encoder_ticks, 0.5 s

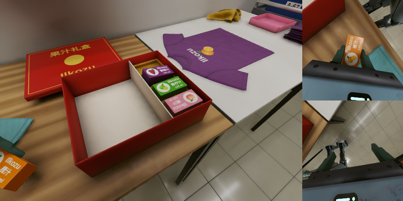R joints 37 121 32 117 -46 103 -140, 335 -356 241, 0 0 -100, 0 -100 0, 110. L joints 125 91 -73 140 125 -88 -57, 289 288 62, -13 -40 -91, -94 34 -1, 46. Torso joints 301. Base. Head 3 49. Camera 224 4 339, 66 3 -75, 5 -100 0
2469,3420,2417,3375,1530,3220,459,110,3468,3080,1215,3645,3465,1050,1396,46,301,0,0,2048,2082,2602

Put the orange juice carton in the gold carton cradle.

2469,3419,2413,3379,1528,3217,459,110,3568,2972,1235,3516,3522,969,1491,42,303,0,0,2048,2081,2602
